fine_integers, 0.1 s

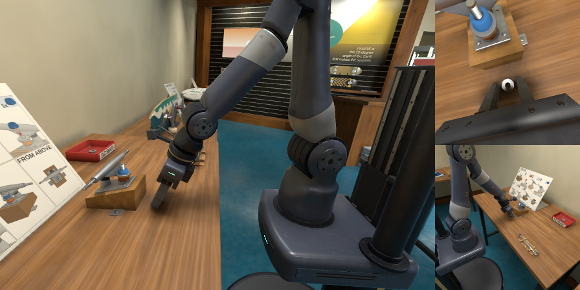R 455 58 16, 42 1 -91, 2 -100 0, 37. Base. Camera 319 515 323, -1 -95 -33, -100 -2 7
45454,5825,1598,-30632,-350,-6739,3659,0,0,0

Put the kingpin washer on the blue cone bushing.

45466,5851,1556,-30631,-350,-6736,0,12,-19,2
